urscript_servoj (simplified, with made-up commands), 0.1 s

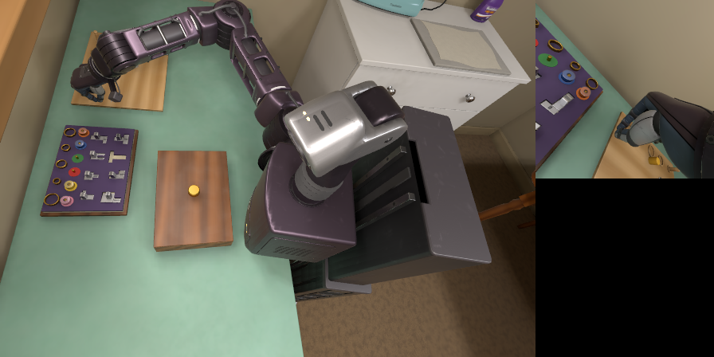R joints 104 61 -106 105 64 -61 42, 551 -271 868, 2 -18 -98, 99 13 0, 0, tips 12 34 104, 14 43 105, 6 37 61, -8 34 55, -18 33 49. Torso joints 523. Base. Camera 195 201 1490, -16 -47 -87, -97 -9 23
servoj([1.8195, 1.0598, -1.8576, 1.8283, 1.1088, -1.0682, 0.7262])
rq_move(255)
set_thumb([0.012, 0.034, 0.104])
set_index([0.014, 0.043, 0.105])
set_middle([0.006, 0.037, 0.061])
set_ring([-0.008, 0.034, 0.055])
set_little([-0.018, 0.033, 0.049])
set_torso([0.523])
set_base([0.000, 0.000, 0.0000])

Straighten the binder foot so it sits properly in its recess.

servoj([1.8175, 0.9136, -1.8660, 1.8757, 1.0506, -1.1646, 0.9708])
rq_move(253)
set_thumb([0.013, 0.038, 0.103])
set_index([0.015, 0.038, 0.104])
set_middle([0.006, 0.037, 0.059])
set_ring([-0.008, 0.034, 0.054])
set_little([-0.018, 0.033, 0.047])
set_base([0.000, 0.000, -0.0002])
